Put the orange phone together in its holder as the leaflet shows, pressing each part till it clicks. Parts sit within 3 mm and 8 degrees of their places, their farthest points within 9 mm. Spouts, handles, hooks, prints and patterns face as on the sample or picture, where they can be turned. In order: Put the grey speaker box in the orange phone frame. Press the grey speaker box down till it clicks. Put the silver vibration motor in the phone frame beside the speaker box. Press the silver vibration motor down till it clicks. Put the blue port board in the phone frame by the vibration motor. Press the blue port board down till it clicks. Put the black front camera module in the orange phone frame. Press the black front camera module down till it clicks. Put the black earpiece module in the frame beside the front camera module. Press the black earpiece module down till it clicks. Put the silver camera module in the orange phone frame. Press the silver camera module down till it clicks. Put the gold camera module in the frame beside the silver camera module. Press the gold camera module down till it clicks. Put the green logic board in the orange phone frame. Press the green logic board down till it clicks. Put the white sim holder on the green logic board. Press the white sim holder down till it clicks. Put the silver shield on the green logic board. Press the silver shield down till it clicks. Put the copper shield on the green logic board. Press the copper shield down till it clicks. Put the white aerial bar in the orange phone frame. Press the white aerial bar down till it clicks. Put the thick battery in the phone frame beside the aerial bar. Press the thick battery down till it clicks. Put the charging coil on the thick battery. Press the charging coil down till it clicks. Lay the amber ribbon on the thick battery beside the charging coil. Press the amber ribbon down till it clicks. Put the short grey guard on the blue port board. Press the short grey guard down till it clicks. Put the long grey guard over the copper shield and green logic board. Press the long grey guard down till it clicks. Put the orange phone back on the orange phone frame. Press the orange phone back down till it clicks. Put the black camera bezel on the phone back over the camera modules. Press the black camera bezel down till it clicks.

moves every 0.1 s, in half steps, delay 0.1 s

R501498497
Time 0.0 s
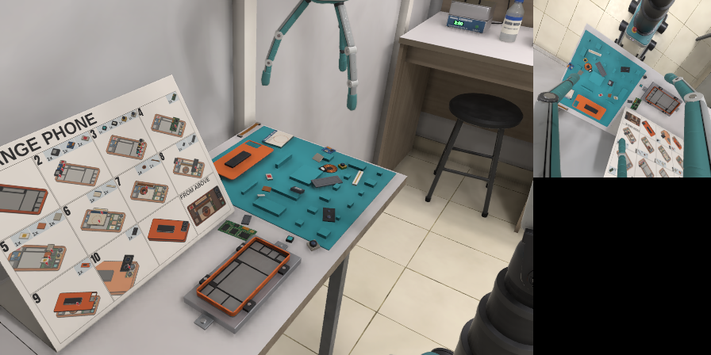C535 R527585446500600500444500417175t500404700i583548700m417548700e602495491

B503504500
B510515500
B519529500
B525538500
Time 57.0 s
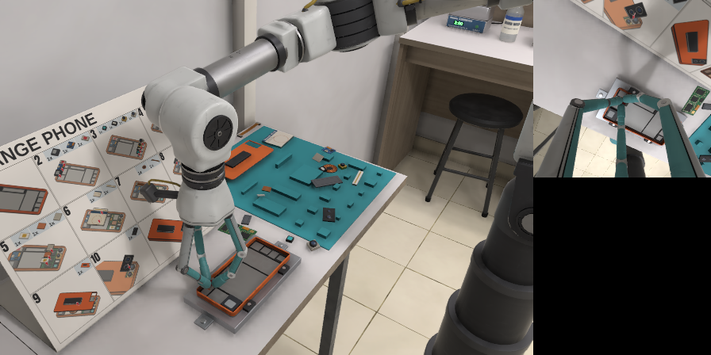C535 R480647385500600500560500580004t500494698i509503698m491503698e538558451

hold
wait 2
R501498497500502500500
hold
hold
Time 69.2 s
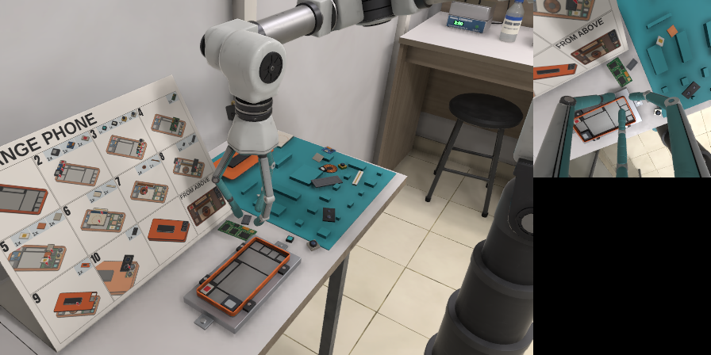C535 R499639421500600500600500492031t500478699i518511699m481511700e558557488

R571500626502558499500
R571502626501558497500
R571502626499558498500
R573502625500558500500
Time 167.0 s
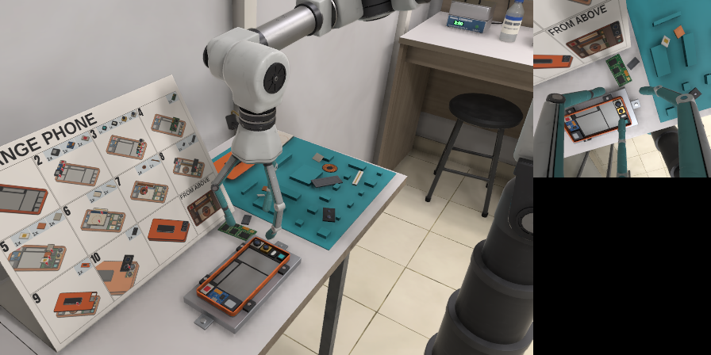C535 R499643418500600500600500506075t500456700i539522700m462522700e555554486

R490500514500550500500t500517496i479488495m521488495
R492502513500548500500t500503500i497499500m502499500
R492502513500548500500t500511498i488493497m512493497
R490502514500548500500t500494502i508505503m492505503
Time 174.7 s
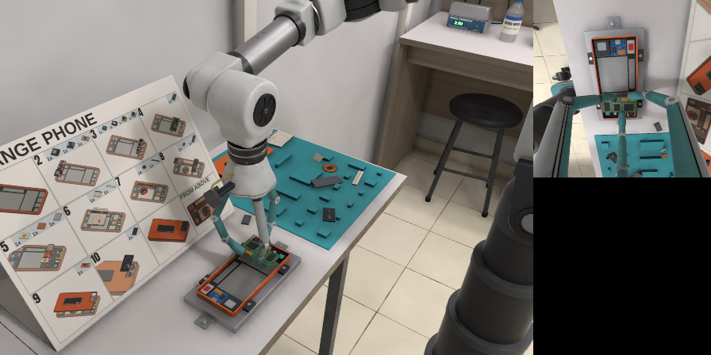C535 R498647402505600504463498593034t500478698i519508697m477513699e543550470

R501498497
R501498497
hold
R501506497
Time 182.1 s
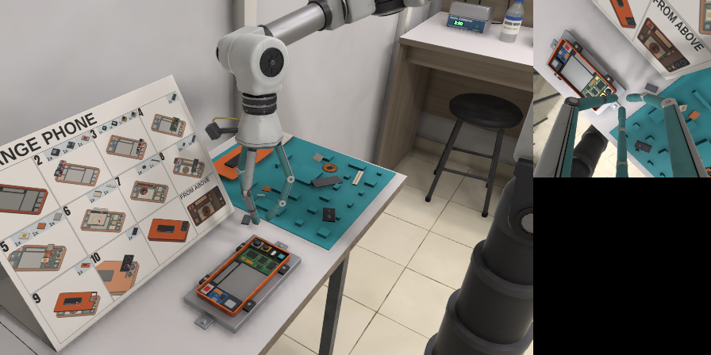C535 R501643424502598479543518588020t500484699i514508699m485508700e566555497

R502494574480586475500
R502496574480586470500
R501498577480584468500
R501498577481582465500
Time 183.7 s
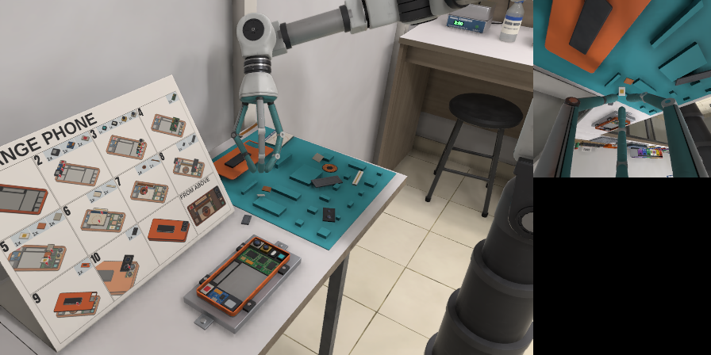C535 R502643463504582443589472465020t500484699i514508699m485508700e586562507

hold
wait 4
R502530474503500501500
R504560456
R503566452
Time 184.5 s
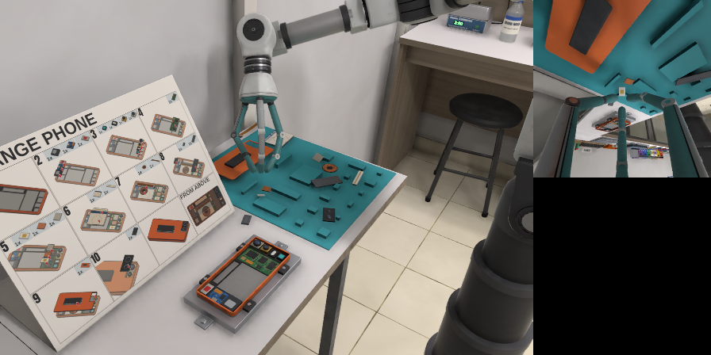C535 R502644463504583444589472465020t500484699i514508699m485508700e586562507

R502546464
R501524480
R503514486
hold
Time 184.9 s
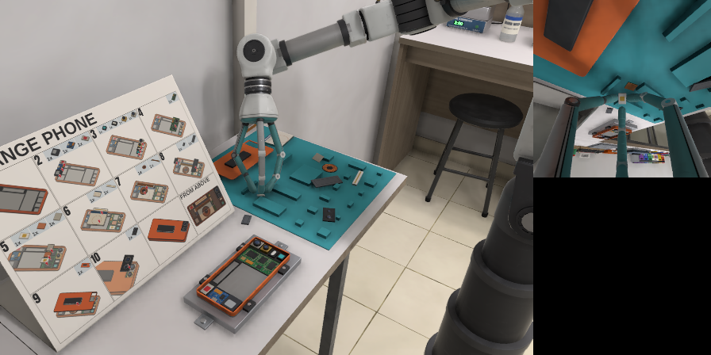C535 R502653457504583444589472465020t500484699i514508699m485508700e585567504

hold
R501498497
hold
hold
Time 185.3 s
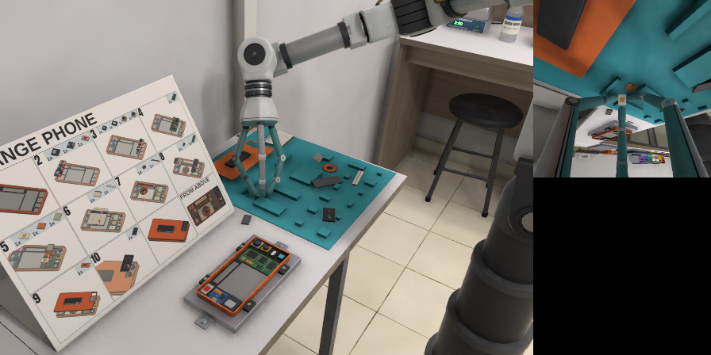C535 R502654456504583444589472465020t500484699i514508699m485508700e585567504

Rt500502501i499499501m502499500
Rt500504501i497498501m505498500
Rt500505500i496497500m505497500
Rt500503499i498498499m502499499
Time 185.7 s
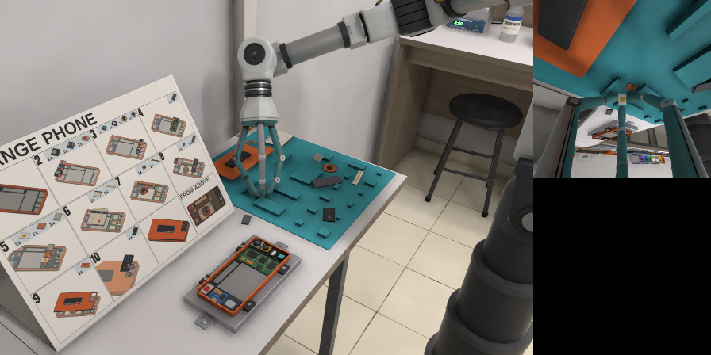C535 R502654456504583444589472465017t500485700i513508700m487507700e585567504

Rt500506497i493495496m506497497
Rt500507497i491494496m508496496
Rt500507498
Rt500506498i492494497m507496497
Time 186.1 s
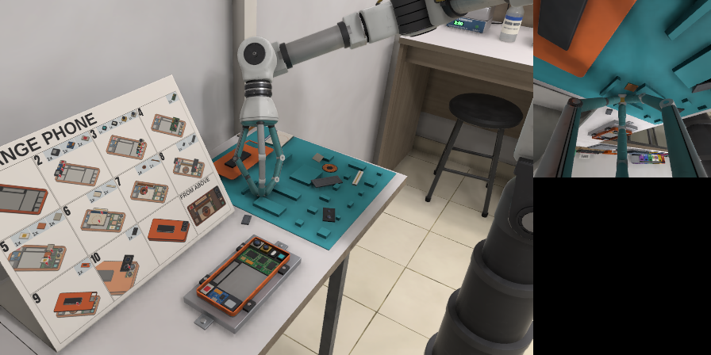C535 R502653456504583444589472465009t500489699i510506698m491505698e585567504

Ri491494497m508495497
hold
hold
R499494496
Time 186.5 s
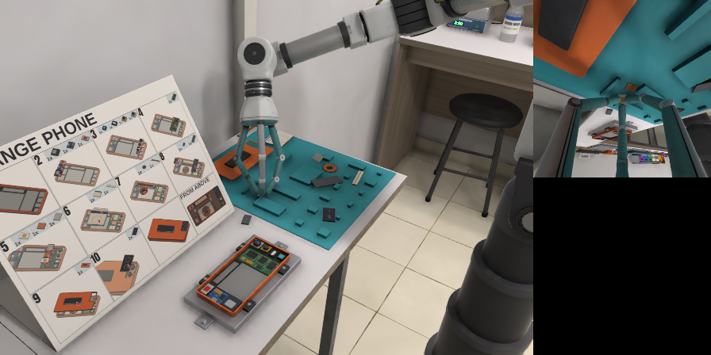C535 R502653456504583444589472465008t500490698i510507698m492505698e585567504

R499490496
R501480497
R501474497t500505499i495494498m501499500
R502466499t500502500i500495499m497502502
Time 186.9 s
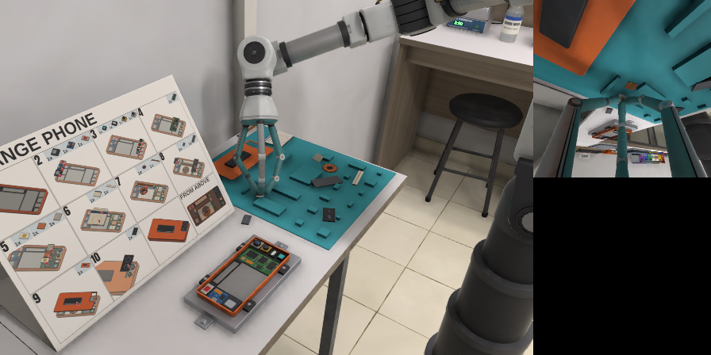C535 R502653456504583444589472465003t500490698i507508698m497501696e585567504

R501464497m496503502
R501470497i500496499m497502501
hold
hold
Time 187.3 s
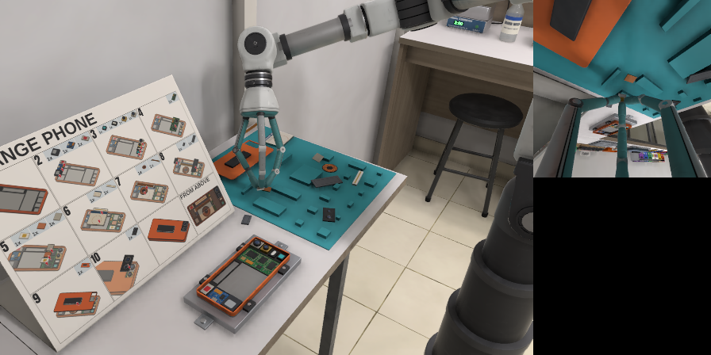C535 R502647456504583444589472465006t500489699i507507698m494503698e585565506

hold
hold
R503492479504504499500e496488505
R504486456509508496500e495480506
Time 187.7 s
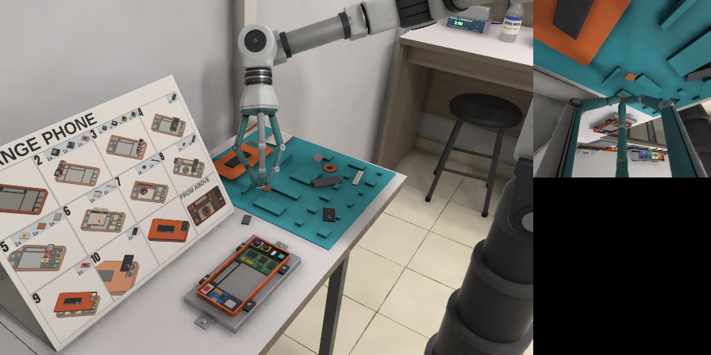C535 R502647456504583444589472465006t500489699i507507698m494504698e586564506

R506480421520516491500e483472504
R507480393530524487500
R508482373537530487500
R508486366538534488500
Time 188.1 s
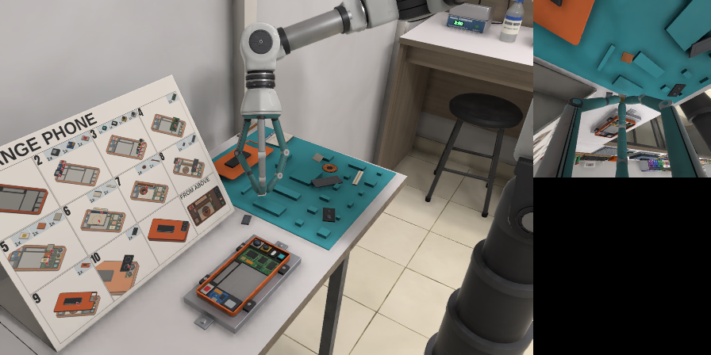C535 R503645447503588452585472456006t500489699i507507698m494504698e583560507

R508492363539536490500t500504498i497495498m502499499
R510494365539538490500t500505498i496495498m503498499
R509498365540540492500t500506498i495494498m504498499
R508500366540540495500t500507498i494493498m504498499
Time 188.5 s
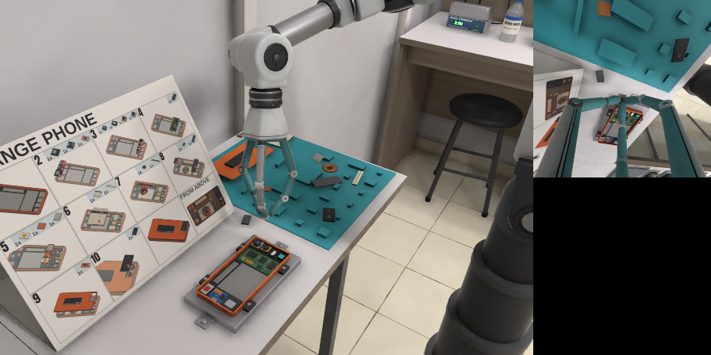C535 R504644427502596472573479435005t500490699i507507698m495503697e570554501

R508502371538538498500
R508504381533534499500
R508506405526526499500t500504499i498494498m498501500
R506508431517518500500t500502499i500496499m496502501
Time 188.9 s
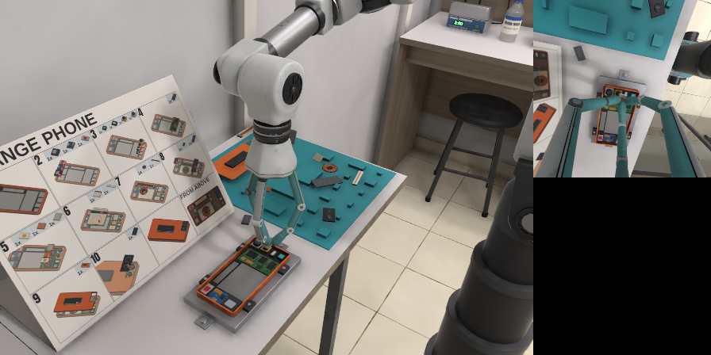C535 R505645405500600494556495417002t500490699i506508699m497501696e552550485

R505506461
hold
hold
hold
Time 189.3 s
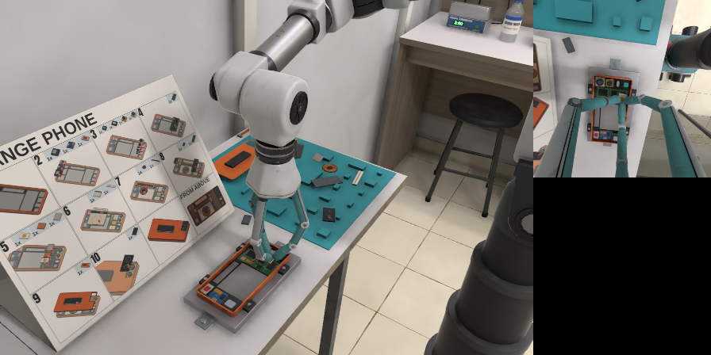C535 R506646399500600500551500414006t500490698i507507698m494503697e546550475

hold
R499498496
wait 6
R502514499500502500500
R502526499
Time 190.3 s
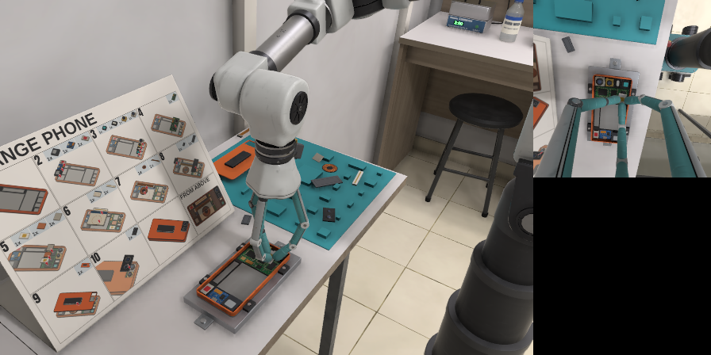C535 R506646399500600500551500414006t500490698i507507698m494503697e546550475

R502526499
R501518497503502501500
R501508497
hold
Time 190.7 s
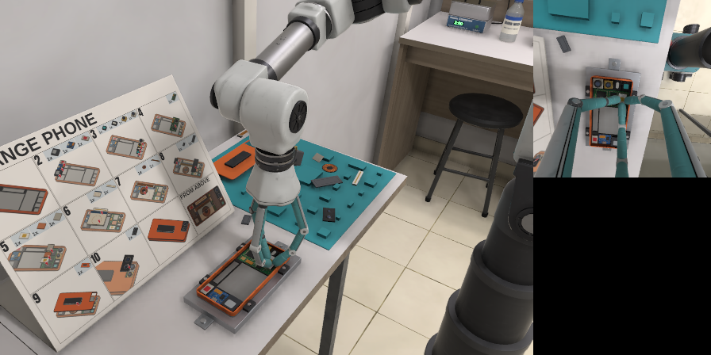C535 R506650399500600500550500413006t500490698i507507698m494503697e546552475

R501500497500500500500
hold
hold
hold
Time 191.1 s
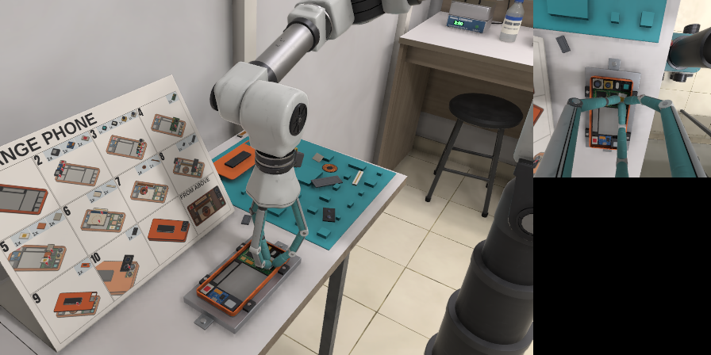C535 R506650399500600500550500413006t500489698i507507698m494503697e546553474

Rt500501500i501497500m498501501
Rt500499501i503499501m496503502
R501494497t500497501i505500501m495504502
R502488499i505501501m495503501
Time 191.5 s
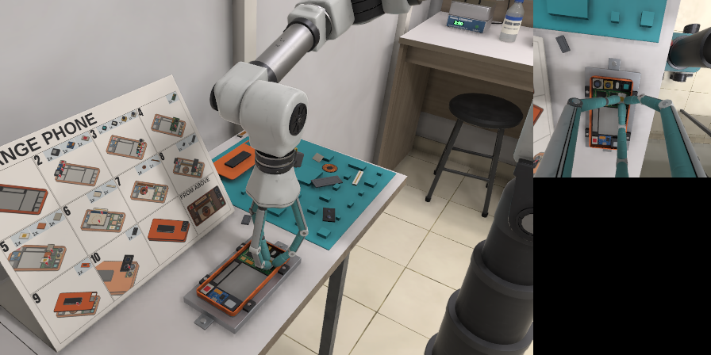C535 R506650399500600500550500413007t500489699i507507698m493504698e546553474

R502482499t500498500i505502501
R501480497i502501501
R501482497
R501486497i499500500
